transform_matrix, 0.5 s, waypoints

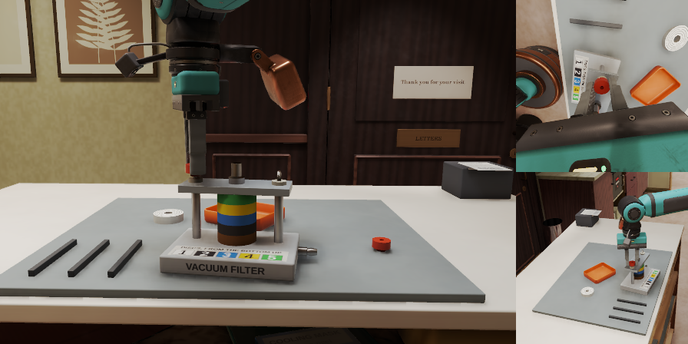R 763 17 143, 0 0 -100, 98 -19 0, 25. Base. Camera 218 211 231, 87 -47 -17, -47 -88 0
matrix: 0.192 0.981 -0.001 0.763 0.981 -0.192 -0.002 0.017 -0.002 -0.001 -1.000 0.143; gripper: 0.025
base: 0.000 0.000 0.000

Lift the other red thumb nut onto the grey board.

matrix: -0.873 0.489 0.000 0.762 0.489 0.873 -0.002 0.017 -0.001 -0.002 -1.000 0.143; gripper: 0.000
